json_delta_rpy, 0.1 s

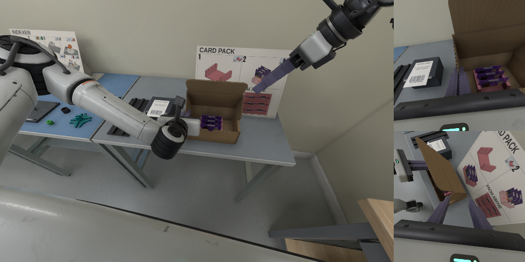R 559 -113 252, 23 44 -87, 87 -48 -2, 56. L 526 134 109, 88 7 -47, 8 -100 0, 2. Base. Camera 144 15 484, 62 13 -78, 20 -98 0

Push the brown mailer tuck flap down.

{"right": {"position": {"x": 8.3, "y": 4.7, "z": 8.3}, "rotation": {"roll": -0.1, "pitch": 0.7, "yaw": 5.9}, "grip": 0.47}, "left": {"grip": 0.00}}
